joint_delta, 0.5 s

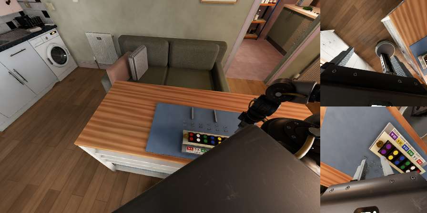R joints 78 108 -105 124 -66 -11 90, 189 -577 161, 0 0 -100, -23 97 0, 39. L joints -21 147 27 93 -79 51 122, 462 433 568, 0 0 -100, 0 -100 0, 110. Torso joints 870. Base. Head -29 50. Camera 117 -36 742, 57 -31 -76, -48 -88 0

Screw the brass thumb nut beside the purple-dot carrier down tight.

R518481544459448537492500 L499500500500500500500500 B500500500
